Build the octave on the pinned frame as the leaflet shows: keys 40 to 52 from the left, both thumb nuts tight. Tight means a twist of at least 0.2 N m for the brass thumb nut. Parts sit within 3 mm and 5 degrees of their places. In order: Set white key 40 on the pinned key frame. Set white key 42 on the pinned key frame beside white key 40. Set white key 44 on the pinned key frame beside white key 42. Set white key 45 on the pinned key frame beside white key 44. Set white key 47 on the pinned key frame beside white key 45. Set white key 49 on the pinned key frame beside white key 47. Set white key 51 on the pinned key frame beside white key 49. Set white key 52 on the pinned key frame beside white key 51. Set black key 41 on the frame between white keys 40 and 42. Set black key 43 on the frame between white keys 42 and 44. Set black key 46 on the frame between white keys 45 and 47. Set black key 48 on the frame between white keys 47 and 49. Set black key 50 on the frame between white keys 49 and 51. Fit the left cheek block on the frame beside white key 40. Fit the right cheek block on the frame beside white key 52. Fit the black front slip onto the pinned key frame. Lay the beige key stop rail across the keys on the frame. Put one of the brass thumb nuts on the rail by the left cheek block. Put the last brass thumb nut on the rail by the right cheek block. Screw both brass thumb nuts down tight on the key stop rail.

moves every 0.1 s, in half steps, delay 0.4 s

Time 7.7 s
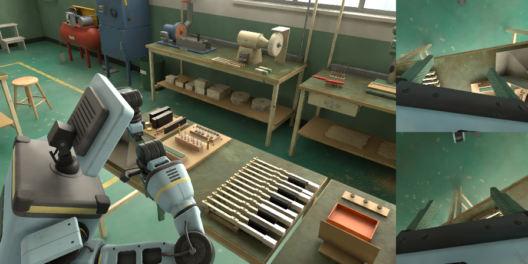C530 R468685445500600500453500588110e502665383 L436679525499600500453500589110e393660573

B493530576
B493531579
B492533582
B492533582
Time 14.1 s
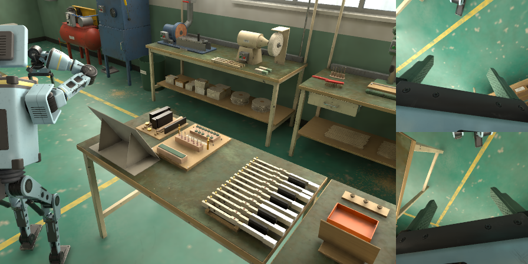C530 R268685697500600500400500494110e336665703 L182679702500600499400500495110e118660676

B567511455
B568511454
B570511452
B571510451
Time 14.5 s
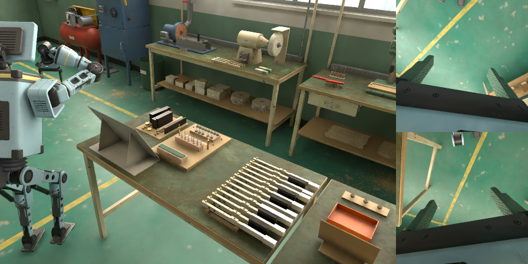C530 R274685719500600500400500507110e341665716 L189679735500600499400500507110e122660716

B572511450
B573511450
B575511450
B575511449
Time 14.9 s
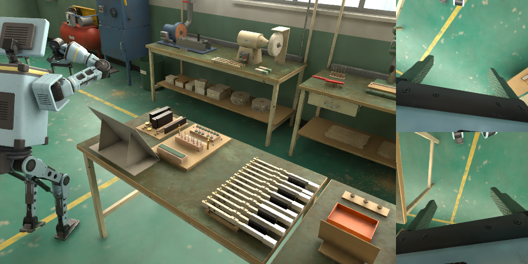C530 R283685743500600500402500521110e350665730 L202679770500600499402500521110e132660760

B576511448
B576511448
B576512449
B576512448
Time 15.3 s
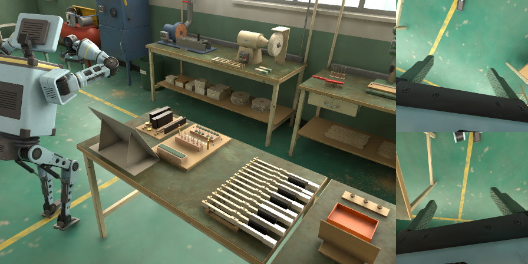C530 R297685767500600500406500535110e361665744 L220679806500600499407500536110e150660806

B577511448
B576511448
B575511449
B575511449
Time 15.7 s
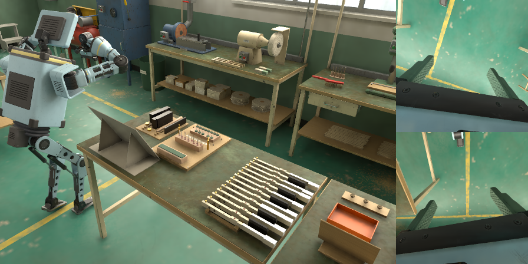C530 R315685789500600500413500549110e374665756 L245679839500600499413500550110e176660850

B574511450
B573511450
B572511451
B570511452
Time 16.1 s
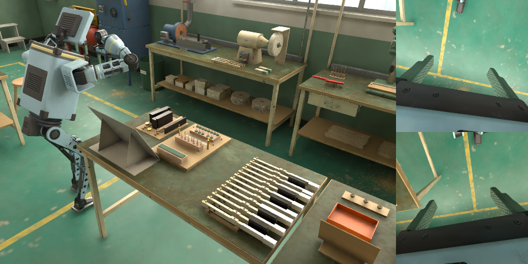C530 R336685807500600500422500562110e389665766 L275679868499600499422500563110e208660890

B569511453
B567511454
B566510455
B564510457
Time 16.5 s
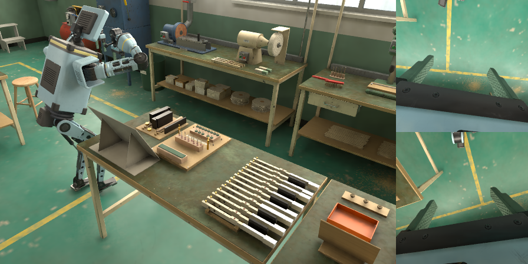C530 R358685822500600500432500573110e405665773 L308679891499600499432500574110e245660923

B562510458
B559510460
B557509461
B555509463
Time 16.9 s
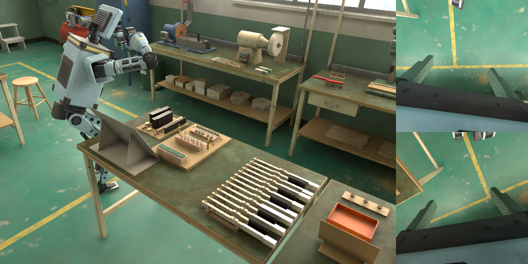C530 R381685833500600500443500582110e421665778 L340679908499600500443500582110e283660949

B552508465
B549508466
B546508468
B544508470
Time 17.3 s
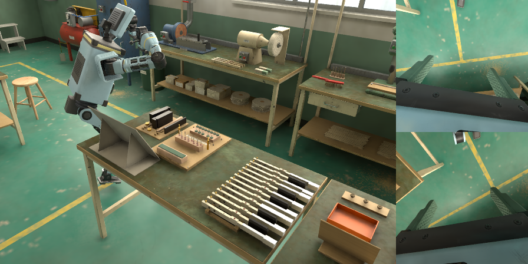C530 R401685839500600500453500588110e435665780 L370679919499600500453500588110e319660967

B541507473
B537506475
B534506477
B531506478
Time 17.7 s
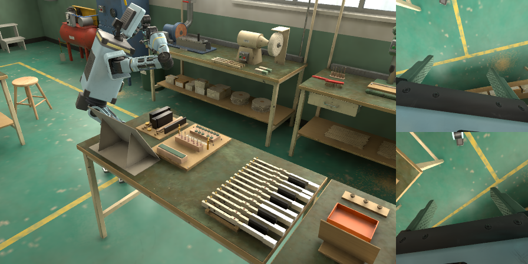C530 R417685842500600500461500592110e447665781 L393679925499600500461500592110e351660978

B528505481
B524504483
B520504486
B517503488
